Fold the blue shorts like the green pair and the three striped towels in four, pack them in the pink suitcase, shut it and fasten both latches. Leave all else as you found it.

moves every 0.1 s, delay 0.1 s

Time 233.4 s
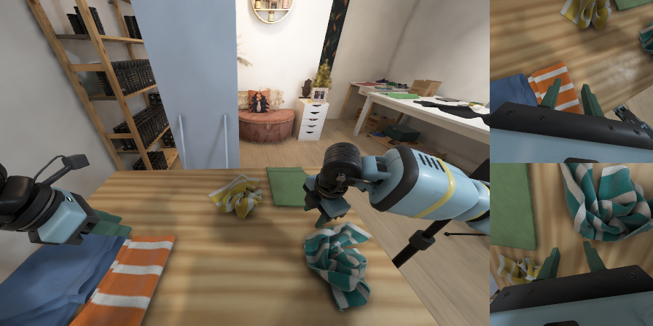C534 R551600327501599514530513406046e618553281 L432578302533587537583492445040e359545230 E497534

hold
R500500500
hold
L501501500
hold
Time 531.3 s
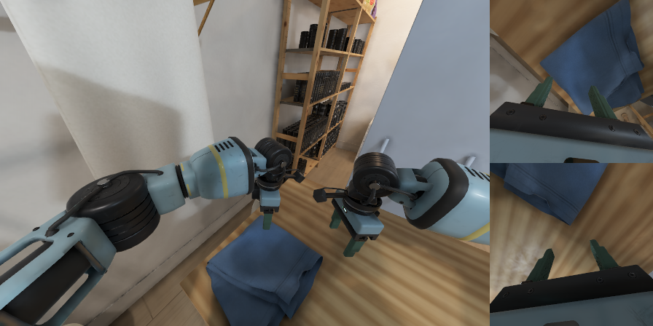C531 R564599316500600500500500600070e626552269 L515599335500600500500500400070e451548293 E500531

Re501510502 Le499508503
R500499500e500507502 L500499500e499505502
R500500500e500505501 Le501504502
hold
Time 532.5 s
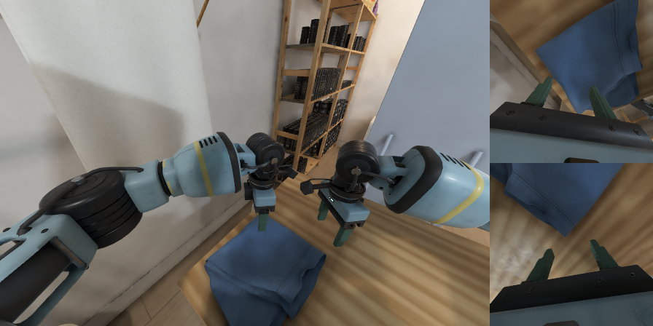C531 R554595321501600498483503599070e616551277 L508595328501600498517498401070e440547293 E500532

R474504519499487499500 L482504489498486499500
R474504518499487499500 L482504489498487499500
R474504519499486500500 L482504489498487499500
R474504519499487500500 L482504489498487500500
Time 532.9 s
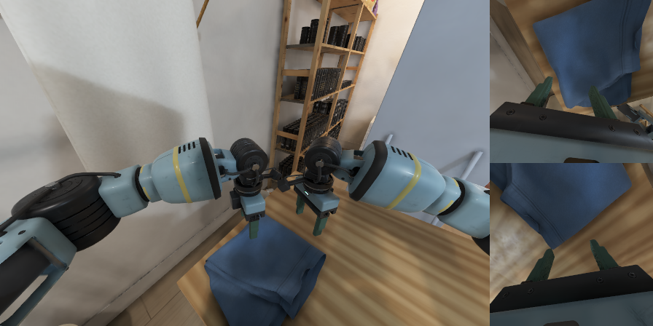C531 R544596328503600496466505594070e606551283 L501596324503600497533496406070e432549293 E500532

R473504519498487499500 L482504489498487500500
R473505519498487499500 L482505488498487499500
R473504520498488499500 L483505487499488499500
R475504520498490498500 L483504487500489500500
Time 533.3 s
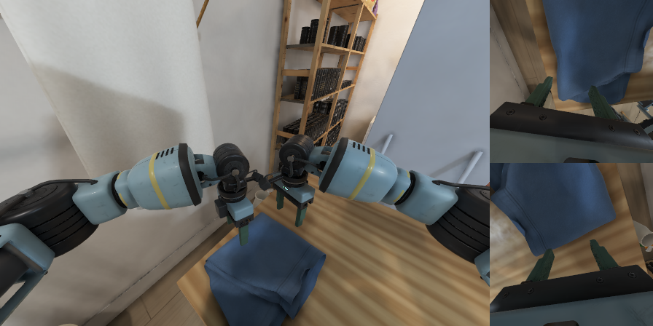C531 R532598335504600496446506584070e593551290 L493598320506600493553491416070e422551292 E500532

R475504520497490498500 L484504487500490500500
R474504520496491498500 L484504487501491501500
R473503521495491498500 L484505487502491501500
R473503521495491497500 L485505486502491501500
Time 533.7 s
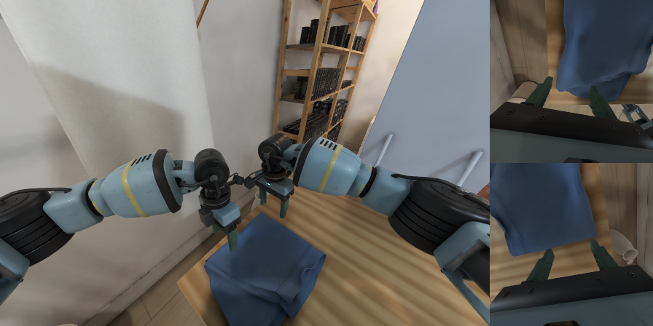C531 R521600343505600496430506571070e578550294 L485600315509599491569487429070e412554289 E500532

R475503519495493497500 L486505486502492502500
R484502511496498497500 L492503491502497503500
R495501503 L496501498
hold
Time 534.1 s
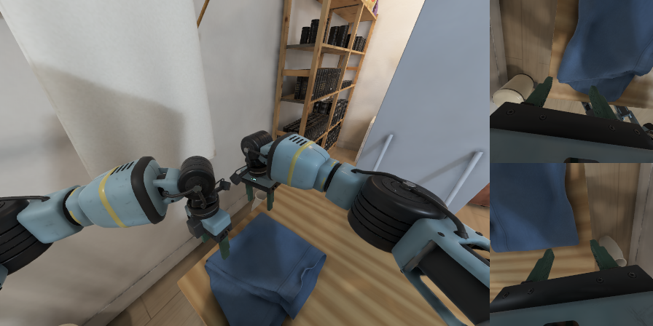C531 R512601349508599493423511563070e560549295 L480601311510599492577487438070e405555286 E500532

hold
R502507500499501499491 L500507503500502499492
R503514500499503498500 L501514505499504498500
R505518500498504498500 L501518506498504498500
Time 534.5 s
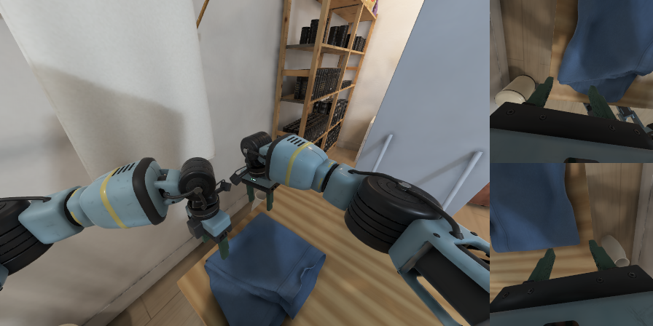C531 R513604350510599492425513565061e558550294 L480604312510599491575487435062e405557286 E500532

R505517500498503499500 L502517505499503499500
R503510500499502499500 L501510503
L501503501500501500500
L500500500
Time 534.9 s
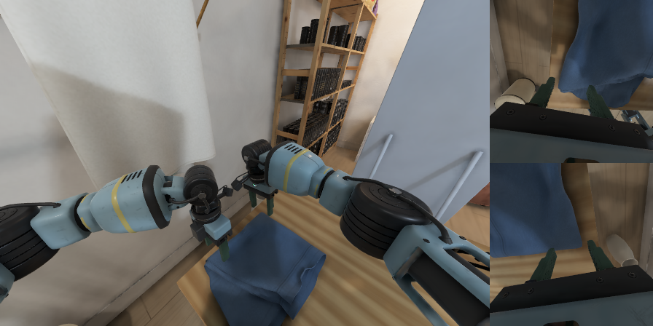C531 R515609349511599490427515567061e556552294 L481609313511599490573486433062e406559286 E500532

hold
R500501500 L500502500
R500508500 L500508500
R500516500 L500516499
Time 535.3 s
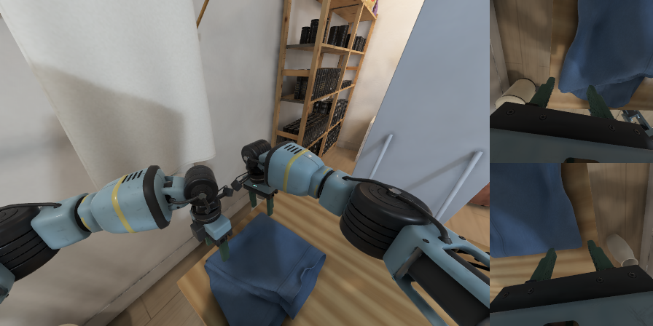C531 R515610350511599490427515567061e556553294 L481610313511599490573486433062e406560286 E500532

R500520500 L500519500
R500520500 L500519500
R500518500 L500518500e501506499
R500516500 L500516500e500504499
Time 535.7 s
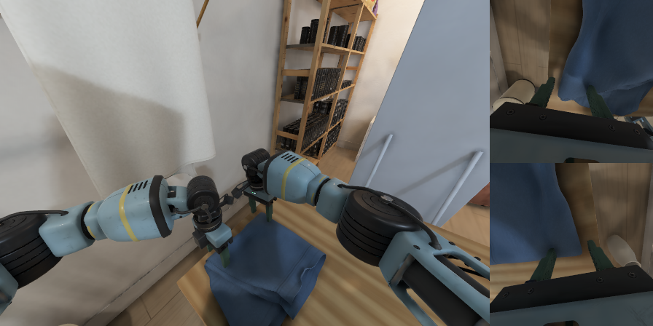C531 R515618349511599489427515567061e555557293 L481618313510599490573486433062e406563285 E500532

R500509501 L500510500
R500504500
hold
hold
R500502499500500500486 L501501499499500499486
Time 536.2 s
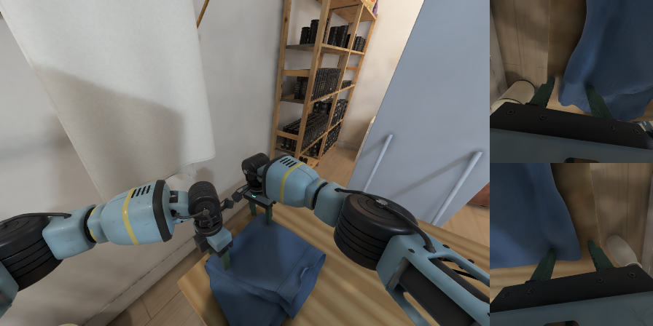C531 R514620350511599490427515567061e554558293 L481620313510599490573486433062e406564285 E500532

R502502497498500498500 L503501497498500498500
R505502496496500497500 L504501496497500497500
R504501497 L503501497497500498497
R502502498
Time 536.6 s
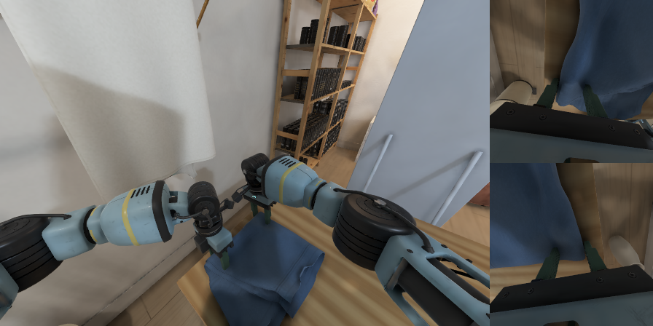C531 R515620349513598488428518567047e553558293 L482620312513598488572482433048e406565285 E500532

hold
hold
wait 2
R502502498499500498487 L502502499499500499489
R504502497497500496500 L504502497497500496500
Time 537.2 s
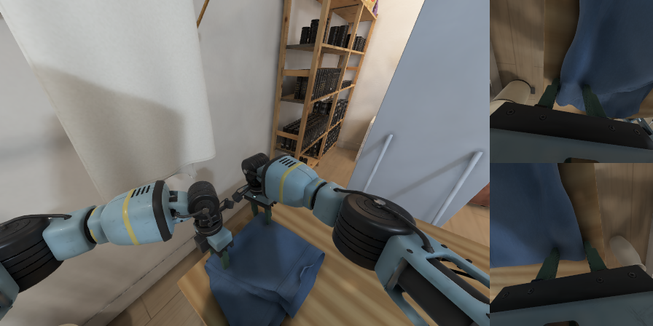C531 R515620349513598487428518567047e554558293 L482620312513598487573481434045e406565285 E500532

R505502496495500494500 L505502495494500494500
R504502497496500495500 L504502496
hold
L502503497499501499500
